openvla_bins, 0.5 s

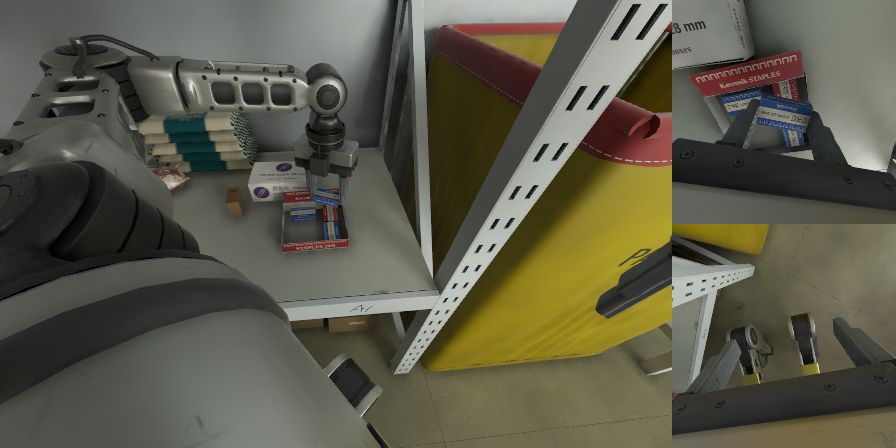R 271 95 177, 0 70 72, 69 52 -51, 110. L -18 -62 539, 0 70 72, 95 23 -22, 55. Base. Head 47 46. Camera 921, 0 -70 -72

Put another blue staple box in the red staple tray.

128 128 128 128 128 128 255 93 147 114 129 79 77 121 128 128 128 128 128
